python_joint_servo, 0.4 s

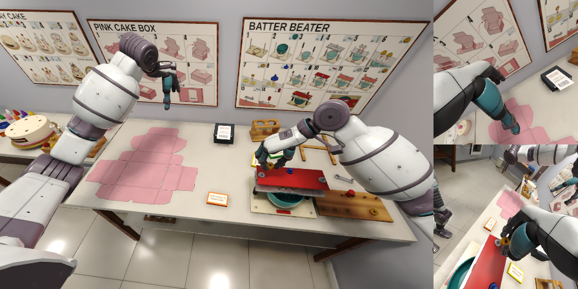R joints 41 47 -34 119 85 -84 -38, 499 -145 244, 0 -1 -100, 0 100 -1, 20, tips 21 37 153, 34 77 155, 9 78 155. L joints 53 39 -26 103 39 -92 28, 743 287 348, 0 0 -100, -100 0 0, 119, tips 21 13 152, 30 -130 154, 6 -130 154. Torso joints 568. Base. Camera 107 10 748, 68 8 -73, 12 -99 0
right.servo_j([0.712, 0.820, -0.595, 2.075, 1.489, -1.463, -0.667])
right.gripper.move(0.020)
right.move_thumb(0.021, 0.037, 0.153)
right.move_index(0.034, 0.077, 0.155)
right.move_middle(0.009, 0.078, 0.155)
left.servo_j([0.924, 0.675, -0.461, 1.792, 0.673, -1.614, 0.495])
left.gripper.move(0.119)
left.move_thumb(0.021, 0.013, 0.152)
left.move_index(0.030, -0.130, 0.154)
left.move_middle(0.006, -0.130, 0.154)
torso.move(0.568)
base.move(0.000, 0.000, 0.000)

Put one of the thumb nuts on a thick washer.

right.servo_j([0.702, 0.780, -0.631, 2.061, 1.442, -1.442, -0.671])
right.gripper.move(0.005)
right.move_thumb(0.023, 0.055, 0.148)
right.move_index(0.032, 0.067, 0.152)
right.move_middle(0.009, 0.069, 0.152)
left.servo_j([0.923, 0.675, -0.459, 1.792, 0.674, -1.612, 0.495])
